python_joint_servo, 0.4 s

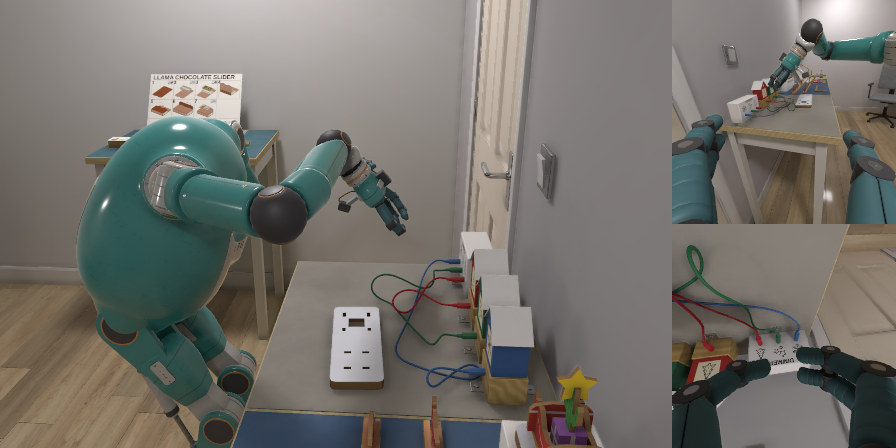R joints 99 74 -56 130 -116 84 173, 532 -162 136, 63 9 -77, 1 99 12, 25, tips 0 -22 129, 12 20 131, -12 20 131. L joints 30 28 31 126 -71 84 -137, 403 185 147, 25 -97 -7, -96 -24 -13, 126, tips 0 75 145, 12 -74 147, -12 -74 147. Torso joints 400. Base. Camera 430 -1385 623, -3 93 -37, 100 3 -2
right.servo_j([1.728, 1.297, -0.972, 2.269, -2.024, 1.461, 3.012])
right.gripper.move(0.025)
right.move_thumb(0.000, -0.022, 0.129)
right.move_index(0.012, 0.020, 0.131)
right.move_middle(-0.012, 0.020, 0.131)
left.servo_j([0.520, 0.495, 0.535, 2.196, -1.231, 1.470, -2.394])
left.gripper.move(0.126)
left.move_thumb(0.000, 0.075, 0.145)
left.move_index(0.012, -0.074, 0.147)
left.move_middle(-0.012, -0.074, 0.147)
torso.move(0.400)
base.move(0.000, 0.000, 0.000)

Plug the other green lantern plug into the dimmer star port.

right.servo_j([1.677, 1.286, -0.908, 2.283, -2.041, 1.493, 3.010])
right.gripper.move(0.026)
right.move_thumb(0.000, -0.023, 0.129)
right.move_index(0.012, 0.021, 0.131)
right.move_middle(-0.012, 0.021, 0.131)
left.servo_j([0.521, 0.495, 0.534, 2.196, -1.232, 1.470, -2.394])
